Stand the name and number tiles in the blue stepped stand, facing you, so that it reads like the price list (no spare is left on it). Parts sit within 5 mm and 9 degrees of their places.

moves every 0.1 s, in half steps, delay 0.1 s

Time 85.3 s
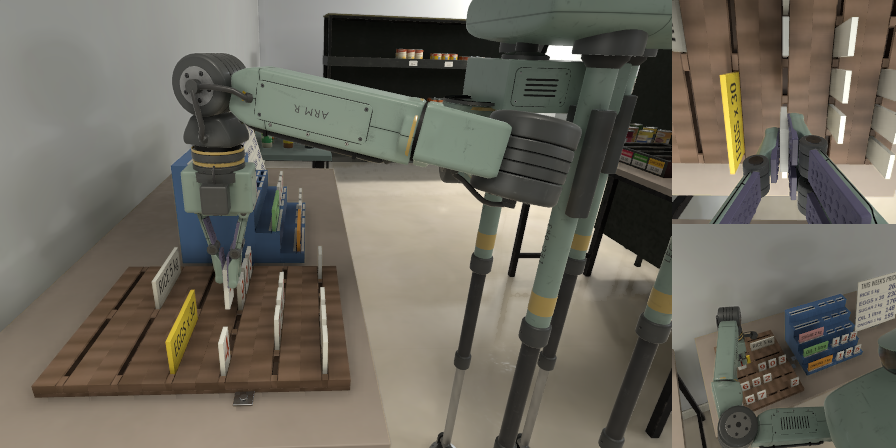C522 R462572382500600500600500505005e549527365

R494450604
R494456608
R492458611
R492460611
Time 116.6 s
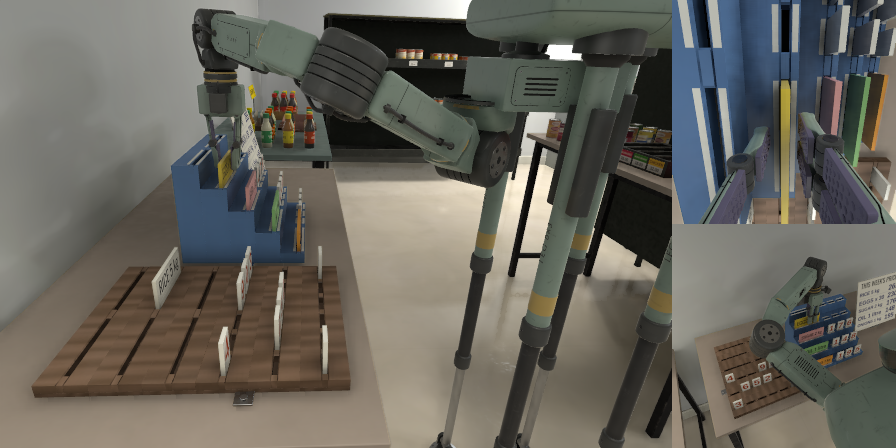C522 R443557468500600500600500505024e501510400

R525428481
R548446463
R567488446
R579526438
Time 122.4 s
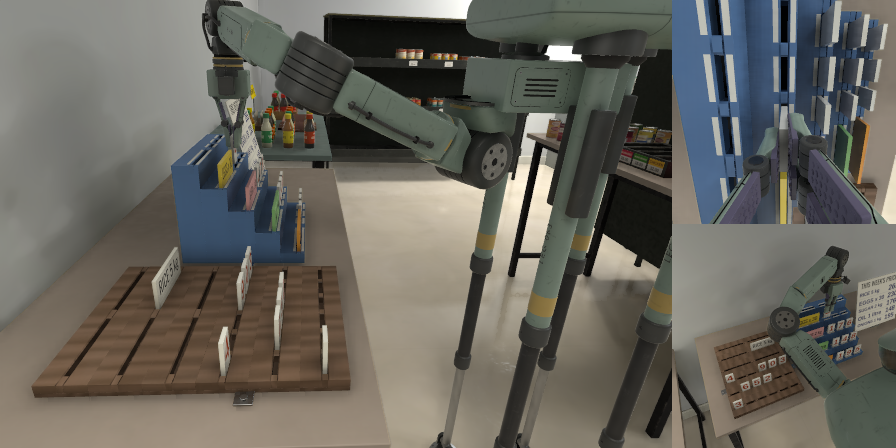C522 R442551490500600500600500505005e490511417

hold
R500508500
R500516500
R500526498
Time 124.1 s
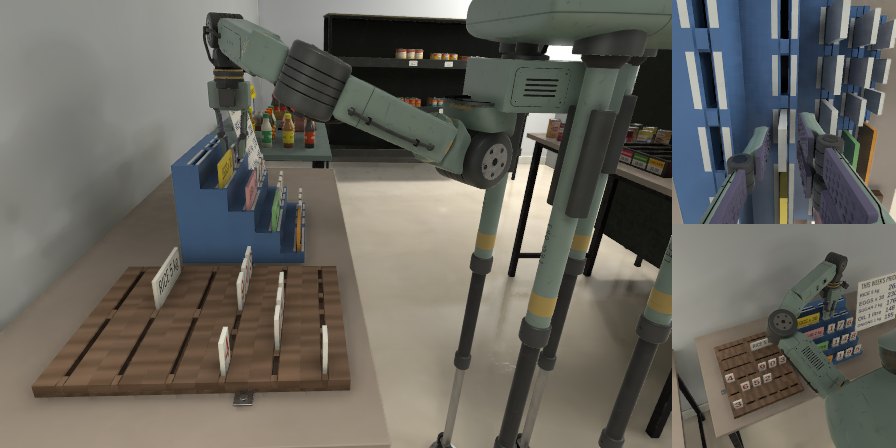C522 R442557490500600500600500505024e490513416

hold
R500466500
R502434494
R510422469
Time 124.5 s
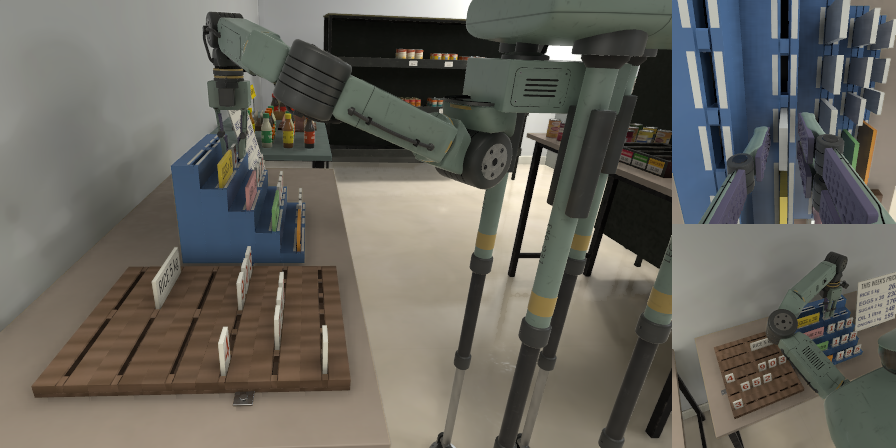C522 R442555490500600500600500505024e490512416

R519438437
R525464409
R530488392
R532502388
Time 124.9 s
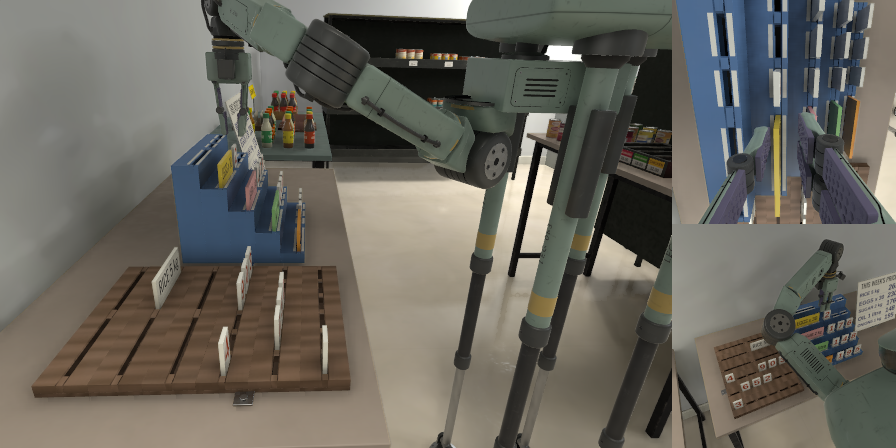C522 R445542478500600500600500505024e497507409

R532508386
R532514388
R532522390
R530540394
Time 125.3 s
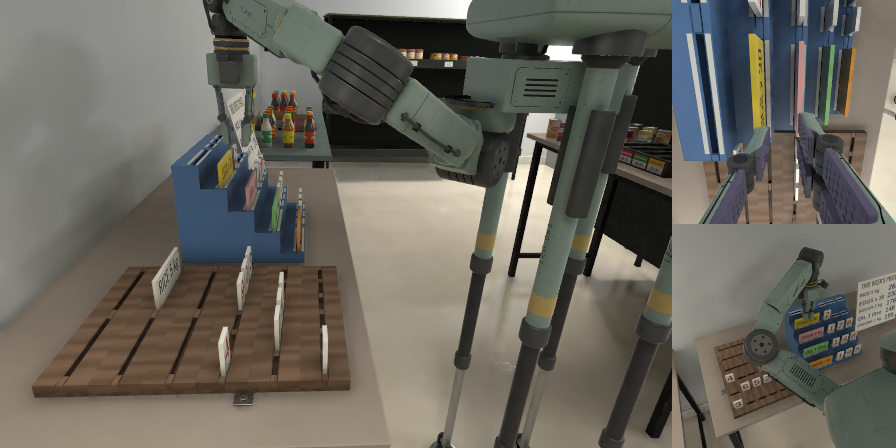C522 R452543455499600500600501505024e509511391

R527558404
R522578419e567522446
R517592435e562518457
R513604451
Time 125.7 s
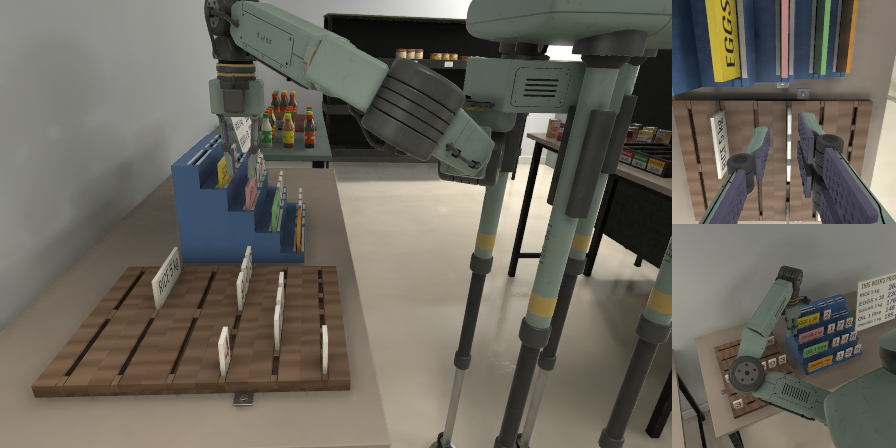C522 R458554435500600500600500505024e523518377

R510614465
R505612482
R504606492
R502590496
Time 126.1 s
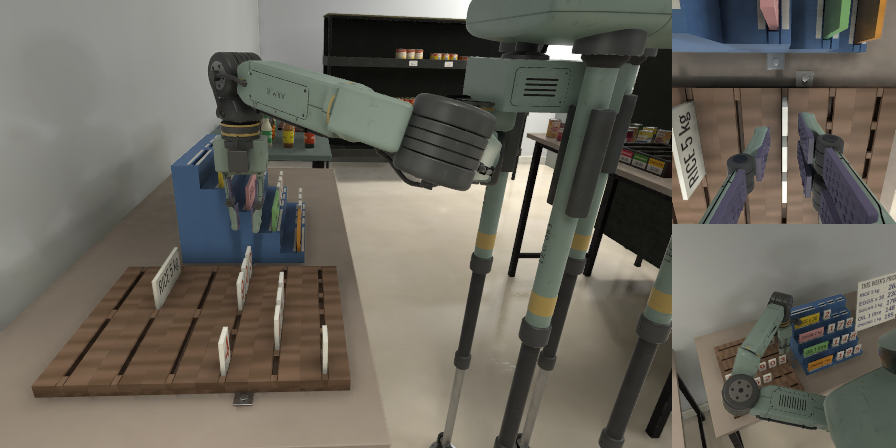C522 R460577427500600500600500505024e530527371

R500568498
R500534500
hold
hold
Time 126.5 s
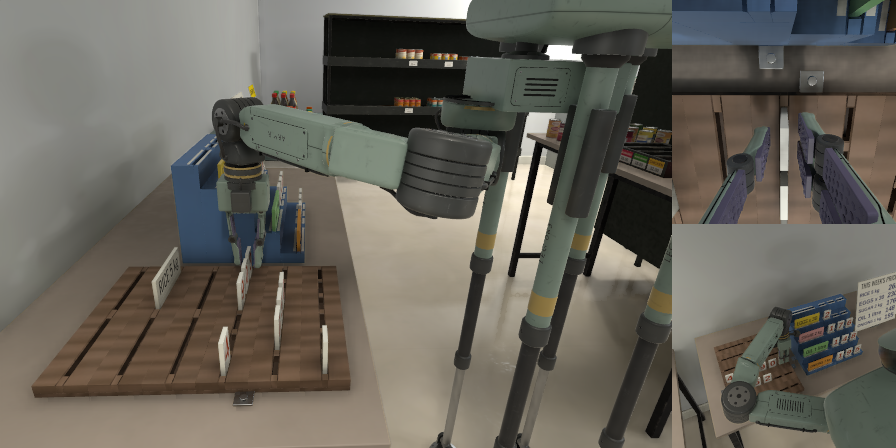C522 R460591427500600500600500505024e530534369

hold
R500500500
R500500500500500500476
hold
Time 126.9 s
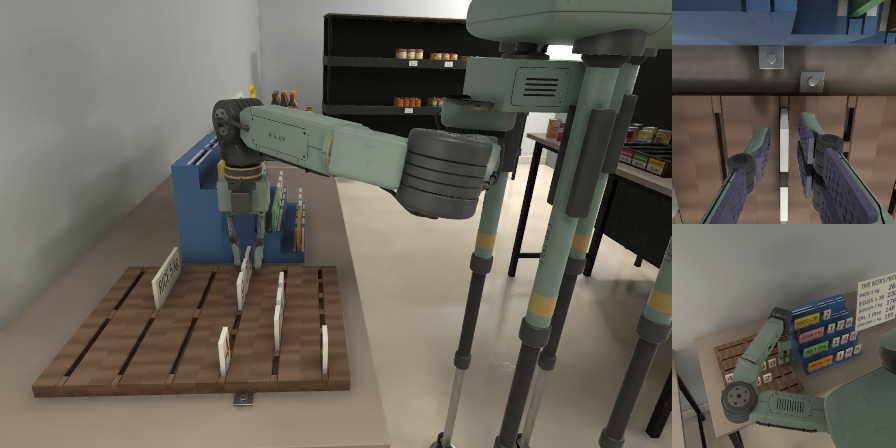C522 R460591427500600500600500505024e530534369

hold
hold
hold
hold
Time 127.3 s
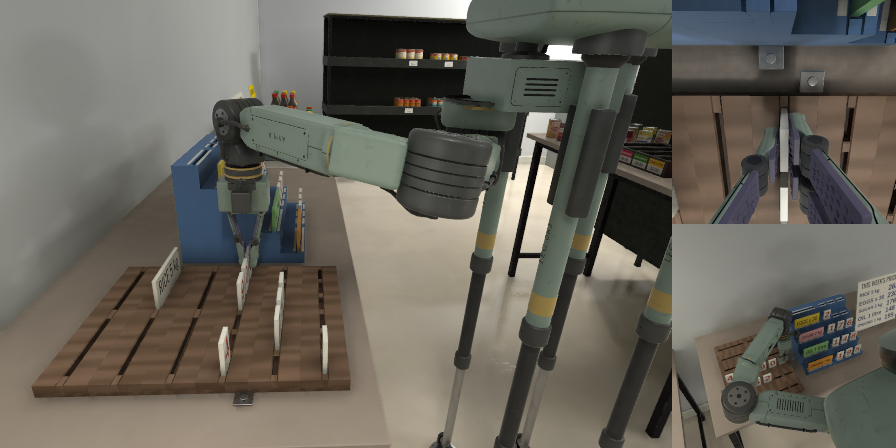C522 R460591427500600500600500505006e530534369

hold
hold
hold
hold
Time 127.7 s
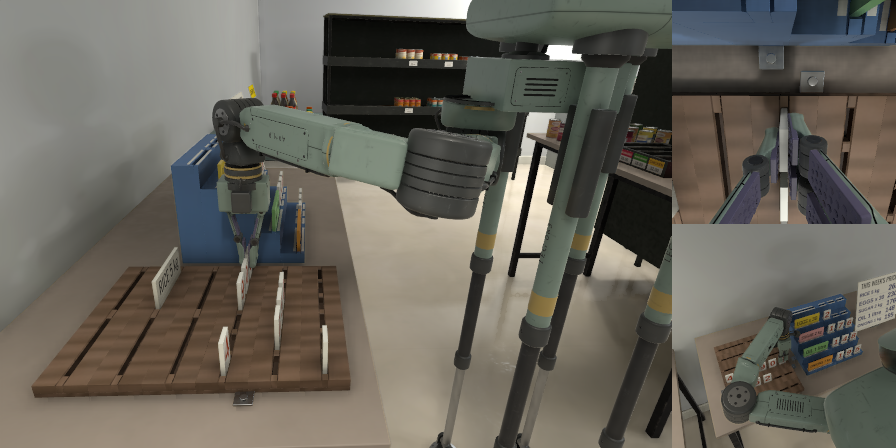C522 R460591427500600500600500505005e530534369

R500474500
R500444500
R500410500
R500394504
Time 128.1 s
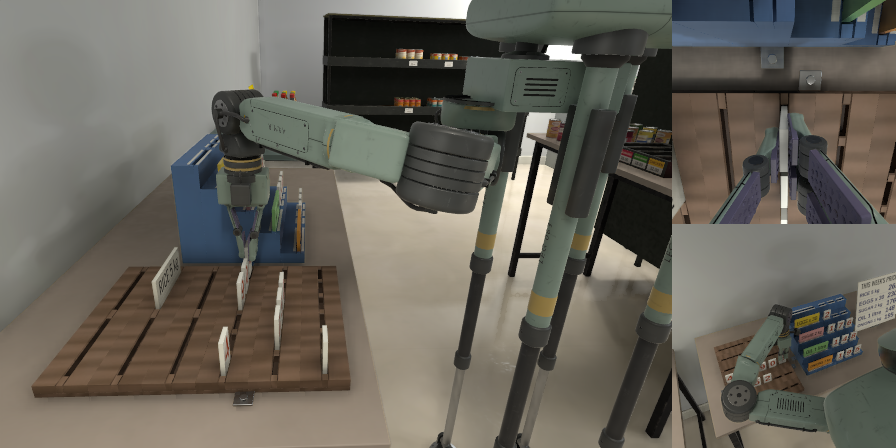C522 R460586427500600500600500505005e530531370

R497384512
R493386524
R490390541
R485400557
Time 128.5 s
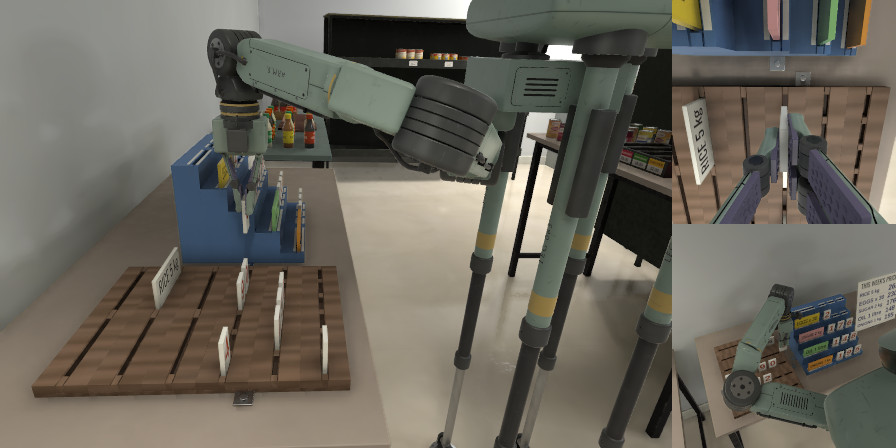C522 R459563429500600500600500505005e528520373

R482414573
R479426587
R477440597
R475450601
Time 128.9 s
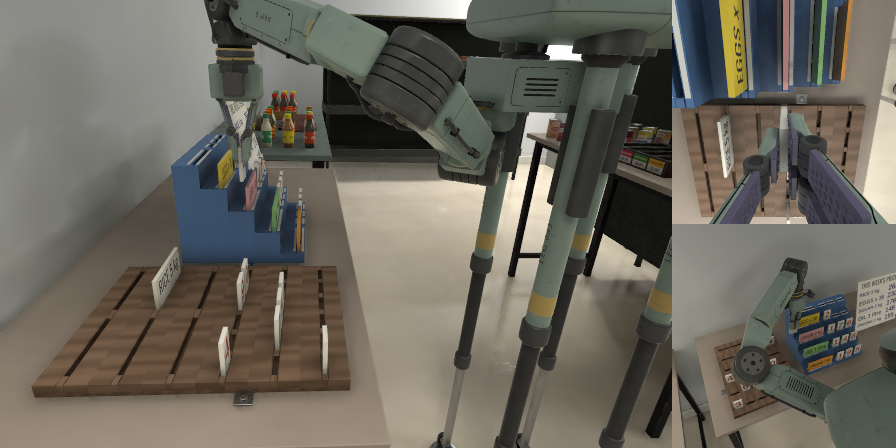C522 R456544443500600500600500505005e519509384

R472460610
R472470610
R472474614
R472478612e435504588
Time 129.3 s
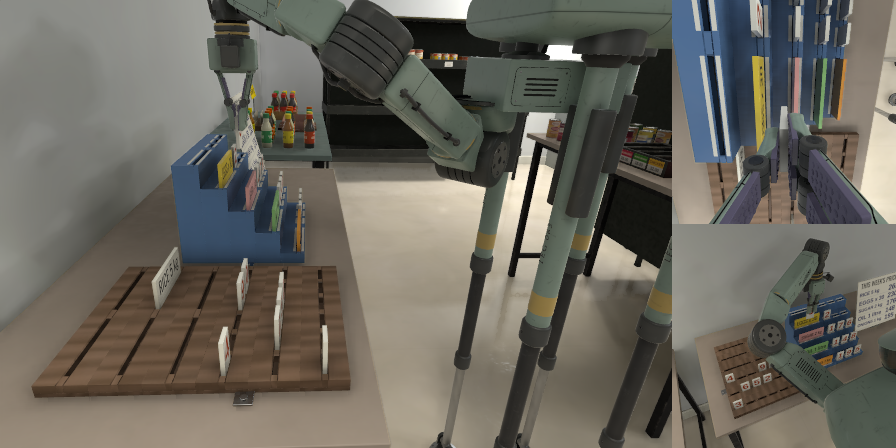C522 R450535466501600500600499505005e506502401

R472484614e437512592
R472498612
R474518608
R477542595
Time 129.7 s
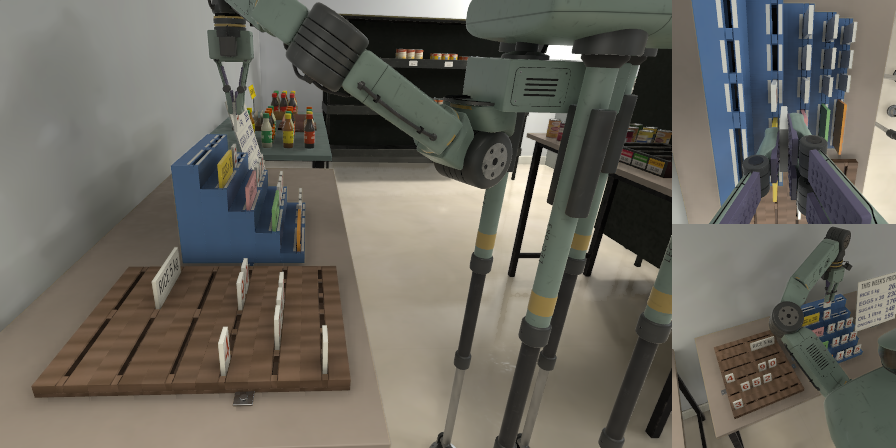C522 R445532489501600500600499505005e494502420

R483568559
R491582525
R498574504
R500552498
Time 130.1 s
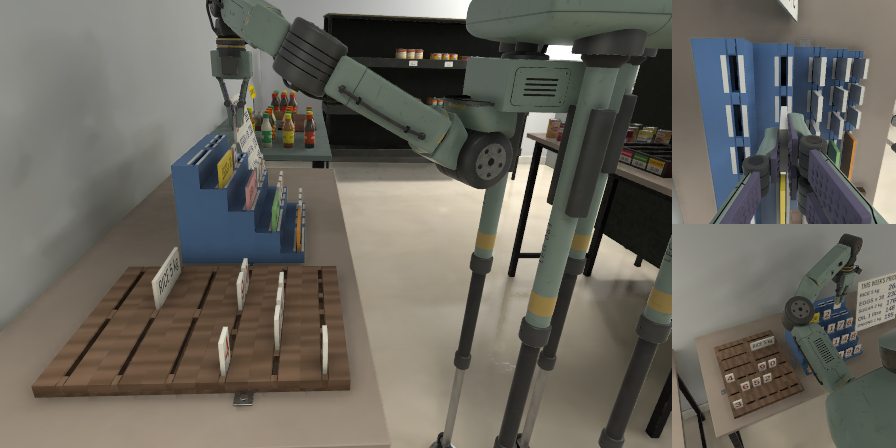C522 R441544503500600499600500505005e488507430

R500526498
hold
hold
hold
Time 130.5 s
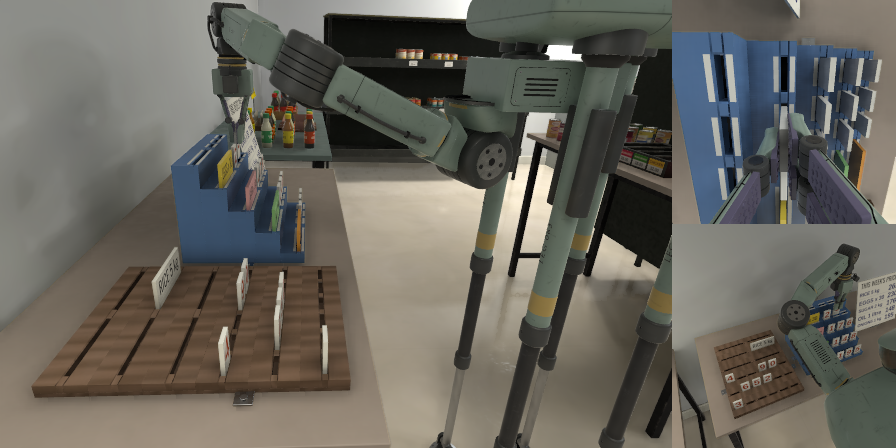C522 R441551503500600500600500505005e487510427

R500506500
R500516500
R500526500
R500530500
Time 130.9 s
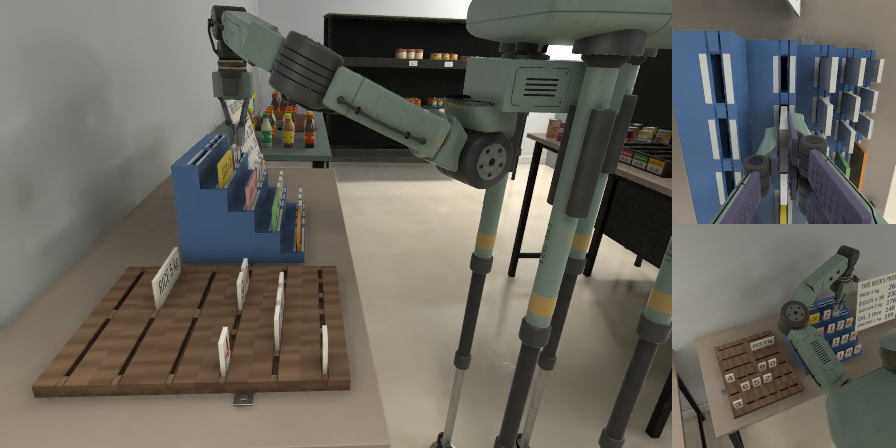C522 R441553503500600500600500505005e487510427

R500520500
hold
hold
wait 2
R500500500500500500518
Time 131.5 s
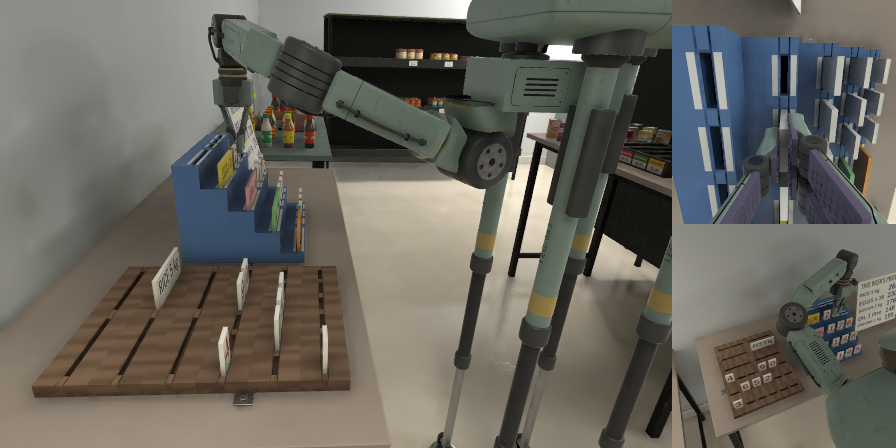C522 R441557503500600500600500505005e486512426

hold
hold
hold
hold
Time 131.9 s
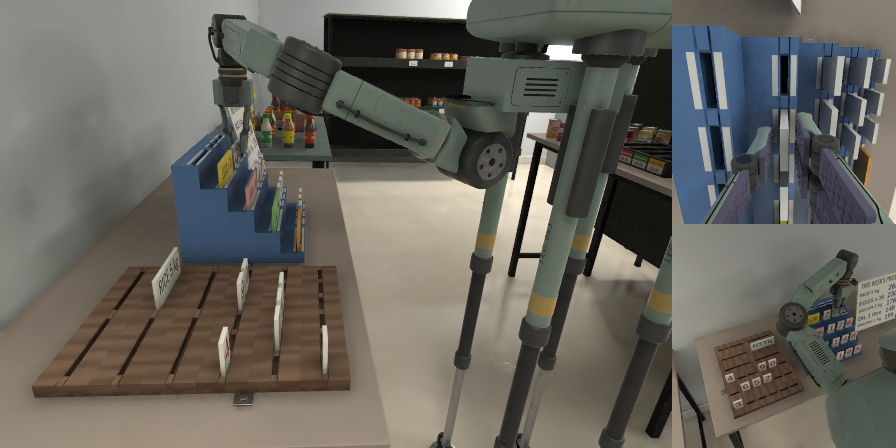C522 R441557503500600500600500505024e486512426

hold
hold
hold
R500472500
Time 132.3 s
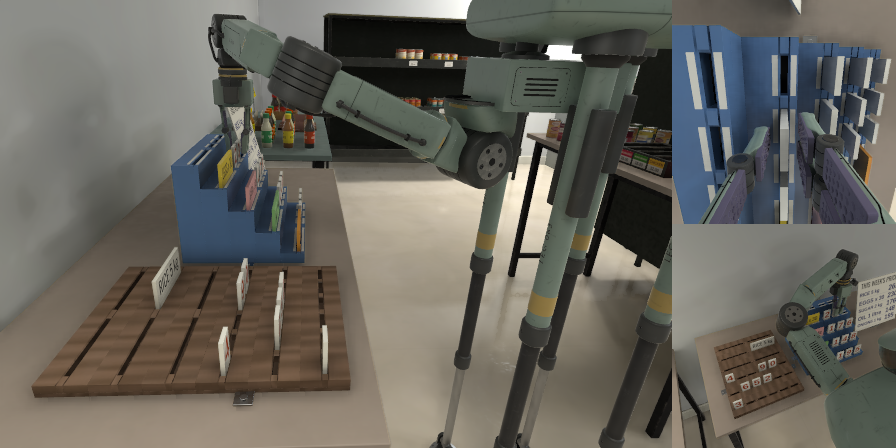C522 R441557503500600500600500505024e486512426

R502442494
R508422470
R513428439
R517450411
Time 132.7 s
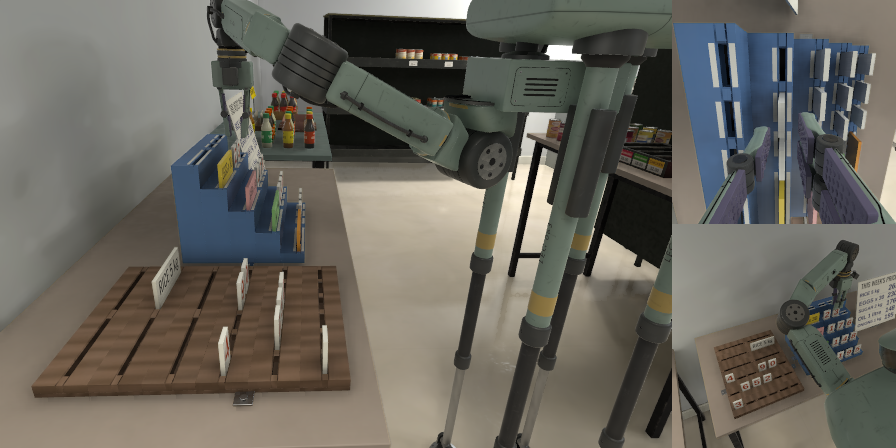C522 R442545499500600500600500505024e488508426

R522476393
R526498386
R526508386
R524514385
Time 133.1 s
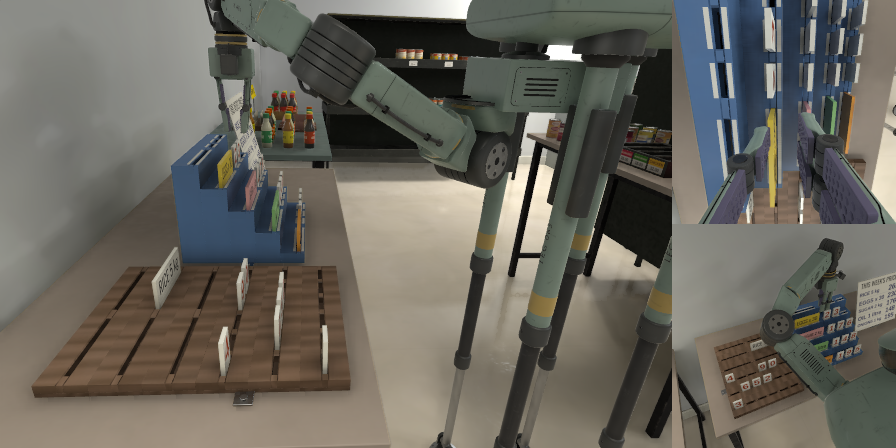C522 R447540477499600500600500505024e497506409

R524516385
R524520385
R524522389
R526528388
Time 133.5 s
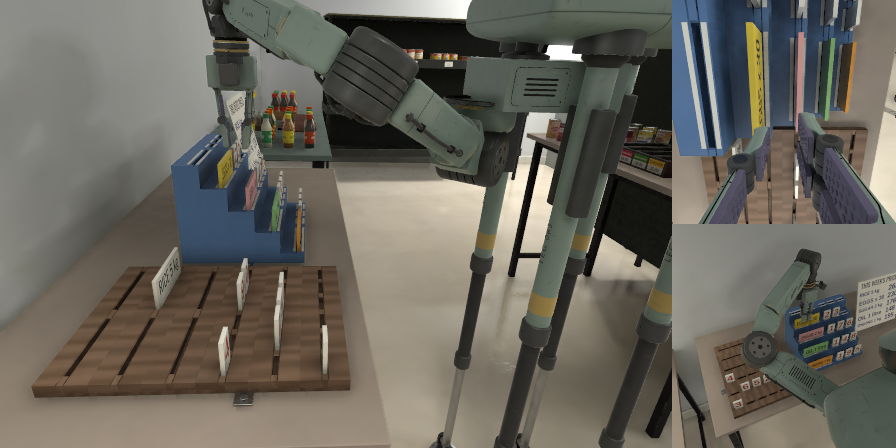C522 R452544453499600500600501505024e509510391

R526534388
R522544393e573520444
R521554399e578510452
R519568409e570522456
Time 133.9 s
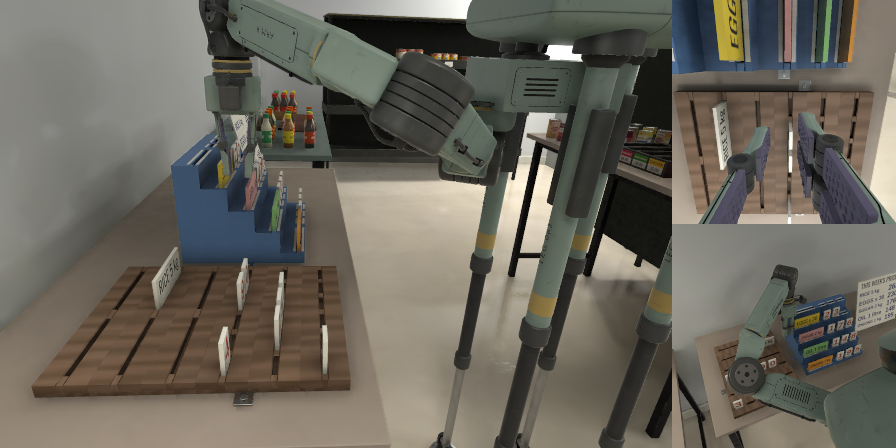C522 R457552430500600500600500505024e523516378

R518582423
R513598443
R506606466
R503606484
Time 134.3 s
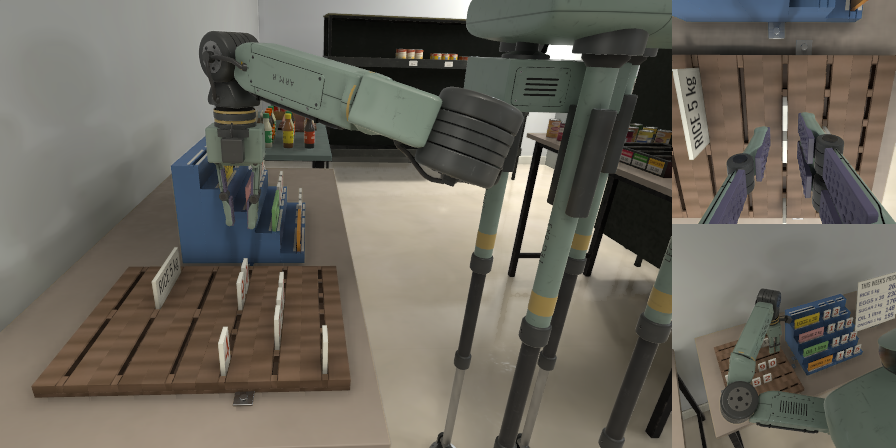C522 R460570415500600500600500505024e535524369

R502598494
R500582500
R500558500
R500528500
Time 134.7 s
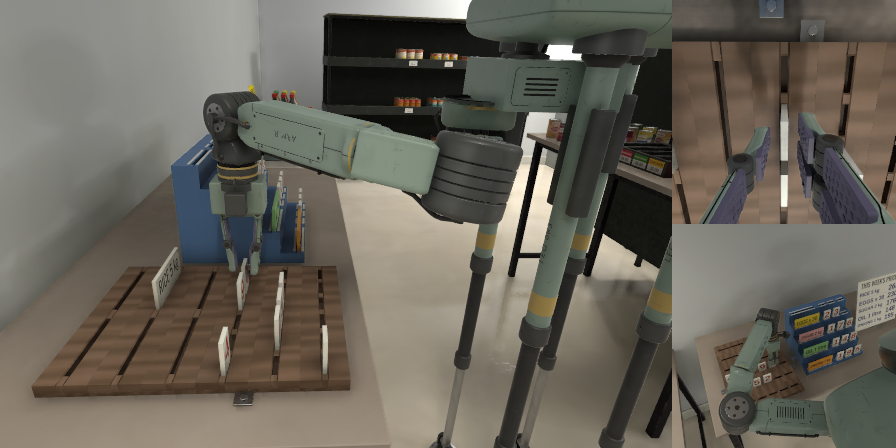C522 R461589414500600500600500505024e537534366

hold
R500500500
hold
R500500500500500500476
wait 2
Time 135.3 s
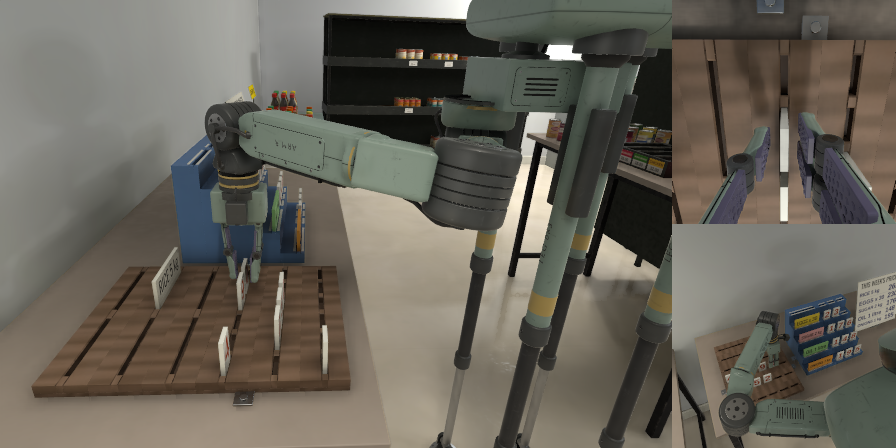C522 R461591414500600500600500505024e537536366

hold
hold
hold
hold
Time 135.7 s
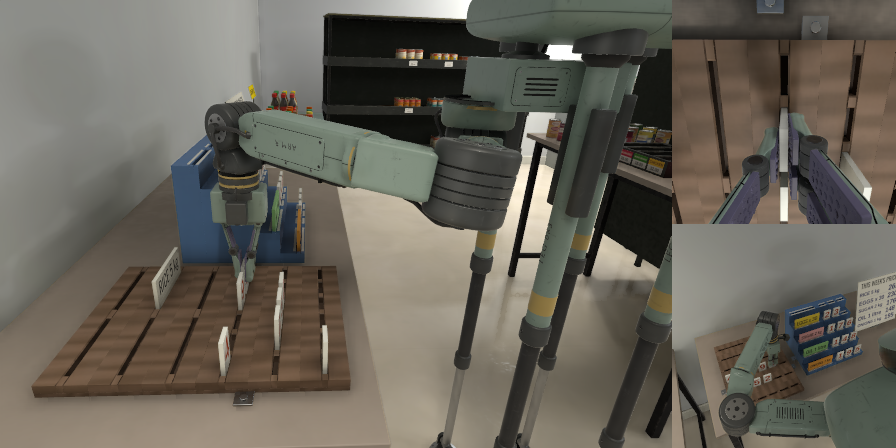C522 R461591414500600500600500505006e537536366

hold
hold
hold
R500478500
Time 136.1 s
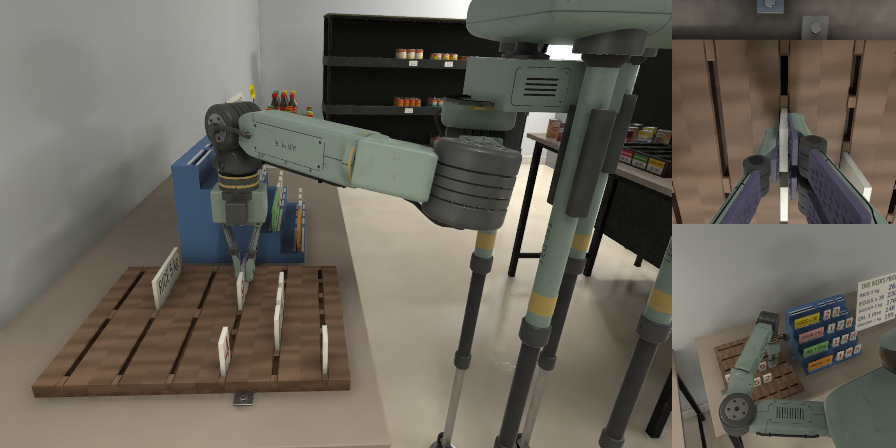C522 R461591414500600500600500505005e537536366

R500454500
R500424502
R498408508
R495396522
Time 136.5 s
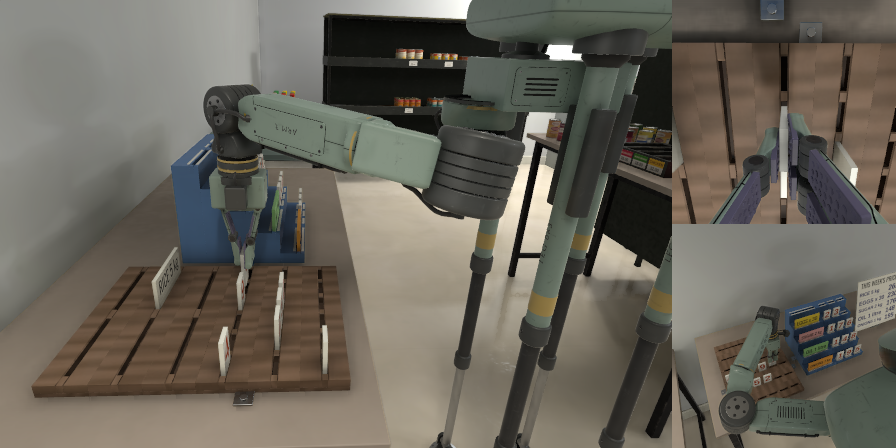C522 R461583414500600500600500505005e537532367

R492396538
R487402559
R484414575
R483426591
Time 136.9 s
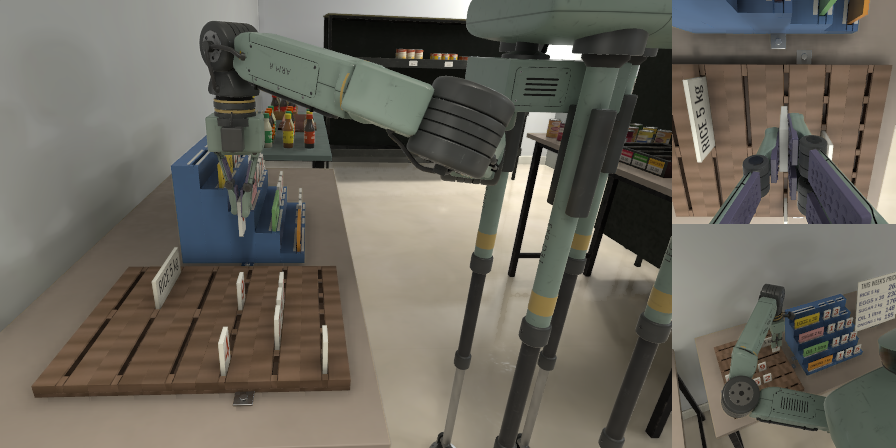C522 R459561421500600500600500505005e532520372

R481436597
R479448601
R478454607
R480462607
